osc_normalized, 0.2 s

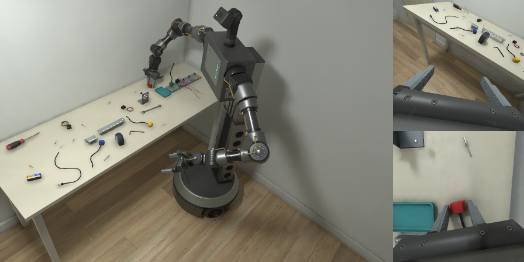R 388 -535 20, 18 16 -97, 67 -74 0, 41. L 467 371 121, 68 -47 -55, -55 -83 3, 110. Base. Camera 790 1438 1404, -29 -68 -67, -95 29 12

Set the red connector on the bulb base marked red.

[-0.003, 0.001, -0.004, 0.125, -0.141, -0.001, 0.25, 0.000, 0.000, 0.000, 0.000, 0.000, 0.000, -1.00, 0.000, 0.000, 0.000]
